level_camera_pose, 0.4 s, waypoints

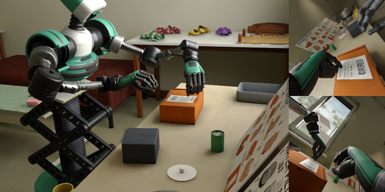R 13 423 1267, 82 51 -25, 49 -86 -15, 13, tips 15 33 124, 21 61 125, 4 61 125, -13 62 122, -28 64 110. L 170 464 1298, 0 98 -22, -1 22 98, 0, tips 15 -56 118, 27 -52 125, 4 -44 121, -13 -51 122, -28 -53 109. Base. Camera 1311, -2 34 94, 100 6 0
R503606567582551475549414485013t500500500i500500500m500500500r500500500l500500500 L543616575500598478499522598000t500500500i500500500m500500500r500500500l500500500 B500500500

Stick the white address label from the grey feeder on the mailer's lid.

Rr501499499 L539620576500598479499521598000t494511504i501499500m499494504
